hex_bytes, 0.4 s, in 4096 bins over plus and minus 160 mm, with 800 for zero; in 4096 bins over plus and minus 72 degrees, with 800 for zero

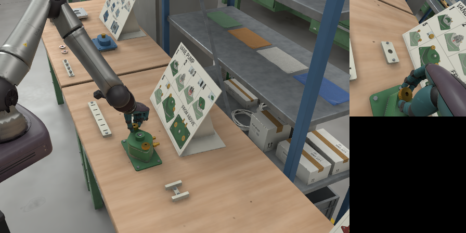R -146 843 1101, 0 100 0, 40 0 91, 22, tips 16 27 124, 24 64 125, 6 64 125, -10 42 56, -22 42 51. Base. Camera 927, 0 59 81, 100 -1 0

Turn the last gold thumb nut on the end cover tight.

7FA7FC803805806D1BECB800800800800800800800800800800800800800800800800800800
